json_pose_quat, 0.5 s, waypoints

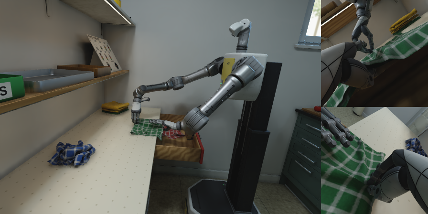R 718 -82 835, 2 3 -100, 0 100 3, 0, tips 18 45 133, 25 59 135, 6 57 135, -11 53 132. L 534 -45 780, 58 -14 -80, -78 18 -60, 71, tips 24 -72 118, 29 -155 105, 5 -165 110, -19 -157 105. Base. Camera 514 1200 1313, 2 -96 -26, -100 -4 7
{"right": {"position": [0.718, -0.082, 0.835], "rotation": [0.009, 0.000, 1.000, 0.016], "gripper": 0.000, "thumb": [0.018, 0.045, 0.133], "index": [0.025, 0.059, 0.135], "middle": [0.006, 0.057, 0.135], "ring": [-0.011, 0.053, 0.132]}, "left": {"position": [0.534, -0.045, 0.780], "rotation": [0.194, -0.592, 0.743, -0.246], "gripper": 0.071, "thumb": [0.024, -0.072, 0.118], "index": [0.029, -0.155, 0.105], "middle": [0.005, -0.165, 0.110], "ring": [-0.019, -0.157, 0.105]}, "base": [0.000, 0.000, 0.000]}

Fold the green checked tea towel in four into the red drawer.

{"right": {"position": [0.717, -0.082, 0.835], "thumb": [0.018, 0.051, 0.130], "index": [0.024, 0.053, 0.133], "middle": [0.006, 0.055, 0.134]}, "left": {"position": [0.537, -0.045, 0.797], "rotation": [0.191, -0.592, 0.744, -0.242], "thumb": [0.024, -0.074, 0.118], "ring": [-0.019, -0.156, 0.105]}}
